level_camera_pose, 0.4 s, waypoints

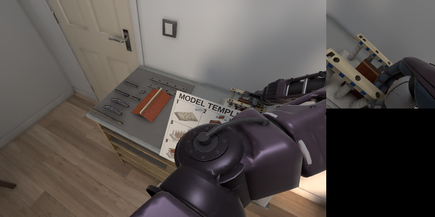R 399 492 418, 0 100 0, 46 0 89, 17, tips 13 24 105, 20 53 106, 6 53 106, -8 34 53, -18 33 48. Base. Head -56 50. Camera 615, 0 77 64, 100 0 0
R600623355500600500546500589017t500500500i500500500m500500500r500500500l500500500 B500500500 E500500

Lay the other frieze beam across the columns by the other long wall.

R600624354500600500546500589001t500503499i500498499m500499500 E501500
